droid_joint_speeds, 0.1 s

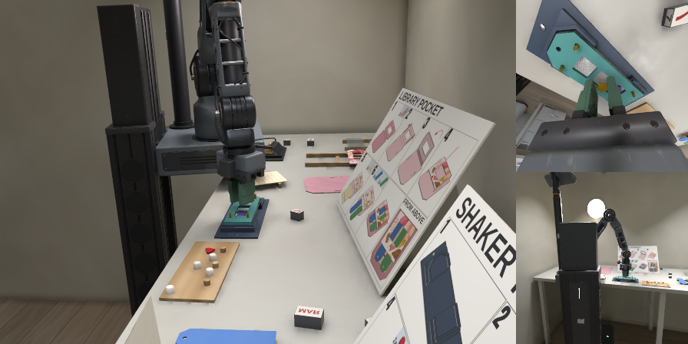R joints 81 29 132 0 19 -124, 113 -324 51, 0 0 -100, 69 -73 0, 19. Torso joints 525. Base. Camera 120 -1320 401, 3 96 -28, 100 -5 -5

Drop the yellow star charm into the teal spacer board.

[-0.01, 0.08, -0.01, 0.00, -0.07, 0.01, 0.83, 0.000, 0.000, 0.000, 0.00]
